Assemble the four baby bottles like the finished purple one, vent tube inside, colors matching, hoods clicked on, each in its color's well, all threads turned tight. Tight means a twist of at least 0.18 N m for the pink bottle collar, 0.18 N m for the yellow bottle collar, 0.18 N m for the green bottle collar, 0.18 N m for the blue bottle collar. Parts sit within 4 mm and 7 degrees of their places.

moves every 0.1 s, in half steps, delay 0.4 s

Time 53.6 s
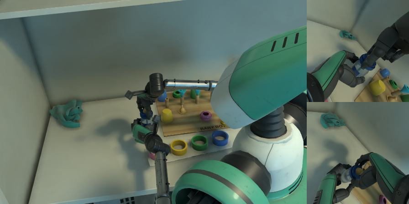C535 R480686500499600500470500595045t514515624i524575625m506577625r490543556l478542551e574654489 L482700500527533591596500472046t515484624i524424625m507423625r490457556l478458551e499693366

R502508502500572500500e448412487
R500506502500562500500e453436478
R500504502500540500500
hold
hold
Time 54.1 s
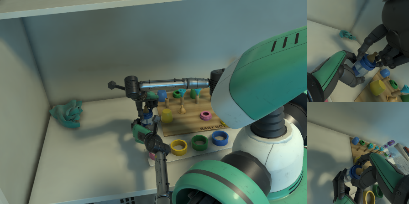C535 R480687500500600500550500587045t515515624i524575625m506577625r490543556l478542551e554644483 L482700500527533591596500472046t516484624i524424625m507423625r490457556l478458551e499693366

R498506502500504498500t501514498i499493499m500492498e493494495
Rt500505500i500497500m500497500e493492495
Rt500499500i500501500m500501500
R500506502498498500500i500501500m500501500e503492504
R498506502498486500500t500499500i500502500m500502500e513480510
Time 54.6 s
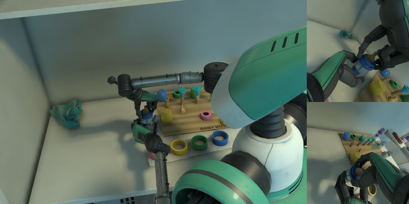C535 R480687500500600501568500573046t516515624i524575625m506577625r490543556l478542551e547636480 L482700500527533591596500472046t516484624i524424625m507423625r490457556l478458551e499693366

R498502500500468500500t500498500i500502500m500502500e523468519
R498500500500442500500t500495500i500506500m500505500r500500501l500500501
R498500500500422500500i500506500m500505500r500500503l500499504
R498500500500406500500t500498500i499505500r500499503l500499503e574480543
R498500498500398498500m500501500r500498507l501498505
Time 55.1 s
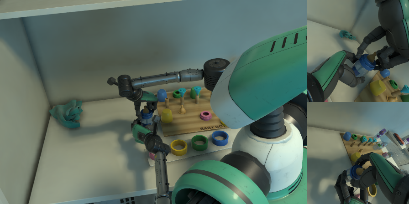C535 R480687501500600500564500577050t516513624i525577625m506579625r490543556l478542551e548633480 L482700500527533591596500472046t516484624i524424625m507423625r490457556l478458551e499693366

R498500498500394500500l500500503
R500502498500392500500r500500504l500500503
R500500498500392500500r500500502l500500502
R500500498500394500500r500500502
R500502500500400500500e562502510
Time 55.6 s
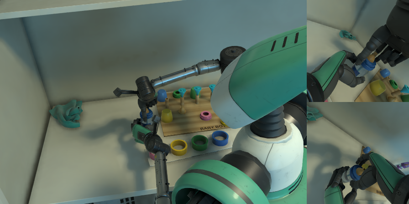C535 R479687500500600500490500599060t516509624i524584625m506584625r490541562l478540556e563627490 L482700500527533591596500472046t516484624i524424625m507423625r490457556l478458551e499693366

R500502502498404500500l501500501
R501500504498410500500
R501500504498414500500l500499501
R500500502498416500500l500499501
R500502502498414500500
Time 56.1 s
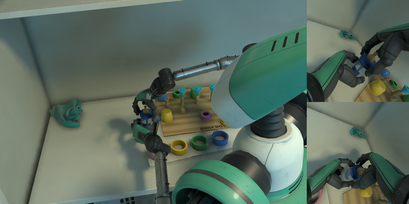C535 R480687499501600501412500548060t515509624i524584625m506584625r490541566l478540558e584628495 L482700500527533591596500472046t516484624i524424625m507423625r490457556l478458551e499693366

R500502502500412500500
R503502504500406500500
R502502502500398498500t500501500i500499500m500499500
R500502502500406500500t500505500i500495500m500495500
R500500500500426500500
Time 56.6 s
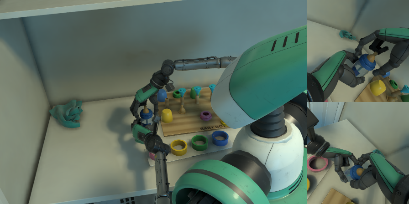C535 R480687499500600500404500470060t515509625i524584625m506584625r490541566l478539560e586632495 L482700500527533591596500472046t516484624i524424625m507423625r490457556l478458551e499693366

R500502502500454498500t499505500i500495500m500495500
R500500502t499499500i500495500m500495500
Ri500495500m500495500
Ri500496500m500499500
R498502502500510500500i500496500m500501500
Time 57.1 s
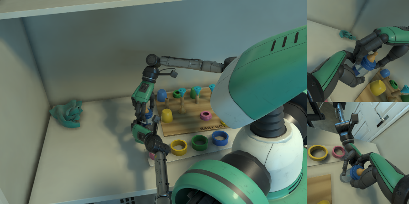C535 R481687499499600499453499412052t516512625i524579625m506580625r490541566l479539560e567637491 L482700500527533591596500472046t516484624i524424625m507423625r490457556l478458551e499693366

R498502502500524500500i500496500
R498502502500548500500t500503500i500499500m500498500
R496502503500572500500t501510499i499497499m500494499r500500499l500500498
R496502503500588502500t501517498i499494499m500491498r500500497l501500497e586490525
R496500503500594502500t501518498i499492499m500491498
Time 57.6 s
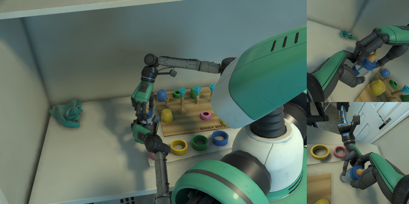C535 R481687499500600499452499412050t515511625i524574625m506578626r490541566l478539560e564637489 L482700500527533591596500472046t516484624i524424625m507423625r490457556l478458551e499693366

R498500502500596502500t500518497i499490498m500489497r500500497l501501497
R496500503500592502500i499489498r500500497
R496500503500588502500l501501498
R496500503500586502500r500500497l500500498
R496500503500586502500
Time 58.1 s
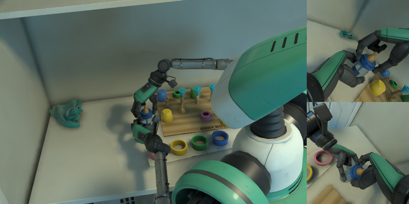C535 R480687499501600500406500465046t515514624i524574625m506577626r490540563l479539557e582635495 L482700500527533591596501472046t516484624i524424625m507423625r490457556l478458551e499693366

R498500502500592500500i498490498r500501497l500500498
R499500504500600500500
R497500504500606500500e432496489
R499500504500610500500t502517498r499501498l500501499
R499500504500610500500
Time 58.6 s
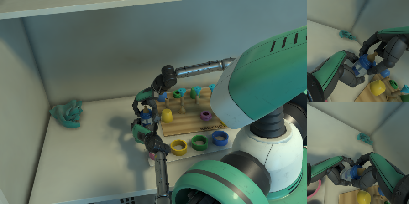C535 R480688499500600500410500544046t514514624i524573625m507577625r490540559l479540554e588631496 L482700501527533591596501472046t516484624i524424625m507423625r490457556l478458551e499693366

R501500504500610500500e409506468
R502500502500608498500r500501499l500501499
R502500502500608498500
R502500500500598498500e417502451
R502500498500578498500e434482456
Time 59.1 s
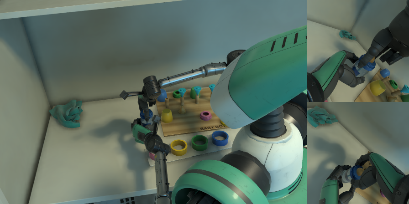C535 R479688500499600500486500599046t515514624i524573625m507576625r490542557l478541552e570631492 L482700500527533591596501472046t516484624i524424625m507423625r490457556l478458551e499693366

R502500498500550500500e458478471
R500498498500524500500
hold
hold
R500500498498500500500t500514498i499493499m499492498
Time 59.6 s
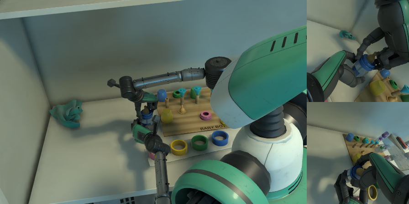C535 R480688501500600501564500576046t516514624i524573625m507576625r490543556l478542551e549632481 L482700500527533591596500472046t516484624i524424625m507423625r490457556l478458551e499693366

R500500498498502500500t500505500i500498500m500497500e498492498
Rt500499500i500501500m500501500
R498500498500498498500t500499500i500501500
R498500498500482498500t500498500i500501500m500502500e507486507
R498500500498464500500t500497500i500502500m500502500
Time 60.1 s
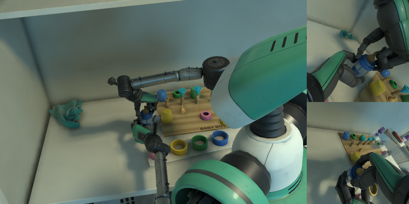C535 R480688501500600501570500572046t516514624i524573625m506576625r490543556l478542551e547631479 L482700500527533591596500472046t516484624i524424625m507423625r490457556l478458551e499693366

R498500500498440500500t500495500i499506500m500506500r500499501l500499501
R498500500500420500500t499497500i499509500r500497503
R498500498500404500500t499500500i499506500r500498506l501498505
R498500498500394498500r500499504l501499504
R500502498500390498500r500500503
